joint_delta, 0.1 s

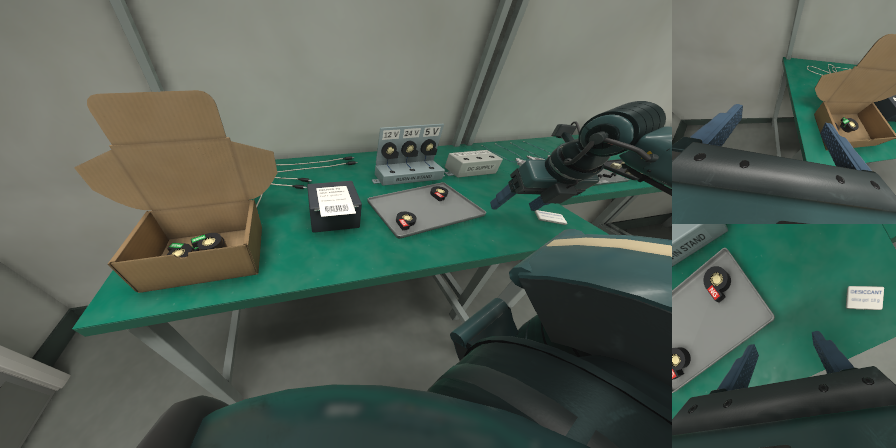R joints 93 124 -80 116 -97 80 26, 251 -605 77, 34 -23 -91, -56 -83 0, 76. L joints 83 77 -58 99 -76 56 -13, 545 341 232, 72 -48 -50, -56 -83 -1, 110. Torso joints 253. Base. Head -31 40. Camera 102 -43 370, 66 -39 -65, -51 -86 0

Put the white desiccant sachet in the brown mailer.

R501510488425490489472500 B500500500 E500500
